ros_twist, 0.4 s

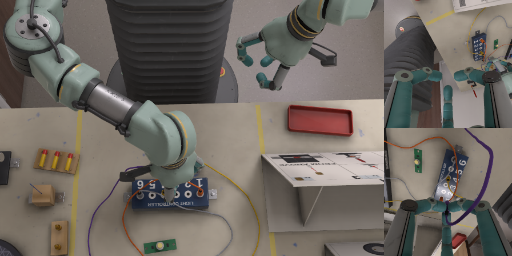R 577 8 146, -1 5 -100, -98 20 2, 7, tips 0 -12 131, 7 5 133, -13 4 133. L 396 173 282, 0 -36 -93, 99 16 -6, 26, tips 0 21 133, 18 -10 133, -18 -10 133. Base. Camera 840 8 1055, -38 4 -92, 3 100 3

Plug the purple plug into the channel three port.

right_twist: {linear: {x: 0.007, y: -0.003, z: -0.123}, angular: {x: -0.06, y: 0.01, z: 0.00}}
right_gripper: {position: 0.011}
right_thumb: {thumb_x: 0.000, thumb_y: 0.000, thumb_z: 0.000}
right_index: {index_x: 0.000, index_y: 0.000, index_z: 0.000}
right_middle: {middle_x: 0.000, middle_y: 0.000, middle_z: 0.000}
left_twist: {linear: {x: 0.001, y: 0.013, z: 0.002}, angular: {x: 0.01, y: 0.01, z: 0.00}}
left_gripper: {position: 0.026}
left_thumb: {thumb_x: 0.000, thumb_y: 0.000, thumb_z: 0.000}
left_index: {index_x: 0.000, index_y: 0.000, index_z: 0.000}
left_middle: {middle_x: 0.000, middle_y: 0.000, middle_z: 0.000}
cmd_vel: {linear: {x: 0.000, y: 0.000}, angular: {z: 0.000}}
